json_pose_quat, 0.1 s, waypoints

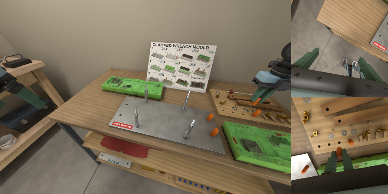R 558 -508 119, -1 -1 -100, -24 -97 1, 16. L 425 363 217, 21 1 -98, 1 -100 -1, 110. Base. Head 0 40. Camera 226 0 410, 77 0 -64, 0 -100 0
{"right": {"position": [0.558, -0.508, 0.119], "rotation": [0.007, 0.993, -0.122, -0.002], "gripper": 0.016}, "left": {"position": [0.425, 0.363, 0.217], "rotation": [0.003, -0.994, -0.003, -0.107], "gripper": 0.110}, "base": [0.000, 0.000, 0.000], "head": [0.001, 0.700]}

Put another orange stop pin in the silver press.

{"right": {"position": [0.558, -0.508, 0.133], "rotation": [0.008, 0.993, -0.122, -0.002], "gripper": 0.000}, "left": {"position": [0.424, 0.363, 0.230], "rotation": [-0.001, -0.994, -0.004, -0.106]}, "head": [-0.004, 0.700]}
